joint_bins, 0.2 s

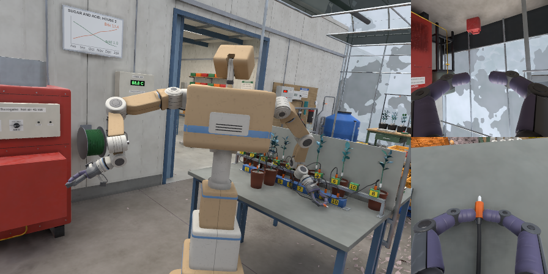R joints 38 50 -105 53 -79 -14 -12, 9 -605 26, -72 -38 -58, -46 89 -1, 7, tips 0 -13 129, 0 11 131. L joints -66 64 -73 88 72 -66 65, -275 680 169, -18 84 -51, -98 -21 0, 25, tips 0 21 130, 0 -20 131. Torso joints 637. Base. Camera -1376 177 625, 98 -6 -18, -4 -100 9

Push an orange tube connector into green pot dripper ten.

136 139 122 142 130 139 137 0 128 128 128 128 128 128 128 128 128 128 128 128 128 50 128 128 128 128 128 128 128 128 128 128
